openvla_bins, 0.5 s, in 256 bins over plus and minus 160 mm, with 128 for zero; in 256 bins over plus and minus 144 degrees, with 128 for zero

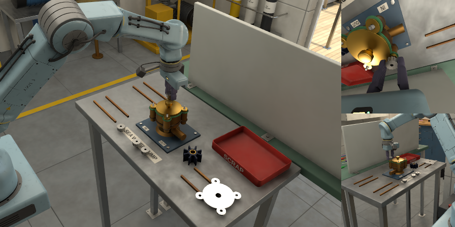R -6 -71 1091, -4 80 60, -49 -54 68, 25. Base. Camera 717, 4 -80 -60

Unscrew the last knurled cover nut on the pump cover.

124 133 121 130 88 97 54 128 128 128
